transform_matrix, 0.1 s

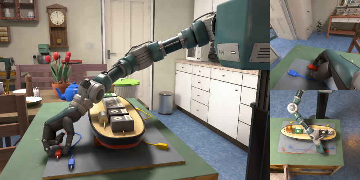R 650 118 843, -7 61 -79, 99 11 0, 13, tips 16 27 124, 15 66 125, 6 44 75, -10 40 66, -21 39 60. Camera 496 734 1136, -11 -98 -19, -99 11 0
matrix: -0.087 0.994 -0.068 0.650 0.788 0.110 0.606 0.118 0.609 0.000 -0.793 0.843; gripper: 0.013; thumb: 0.016 0.027 0.124; index: 0.015 0.066 0.125; middle: 0.006 0.044 0.075; ring: -0.010 0.040 0.066; little: -0.021 0.039 0.060

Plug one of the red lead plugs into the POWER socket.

matrix: -0.087 0.994 -0.068 0.650 0.790 0.110 0.604 0.118 0.608 -0.001 -0.794 0.841; gripper: 0.007; thumb: 0.015 0.031 0.124; index: 0.015 0.062 0.125
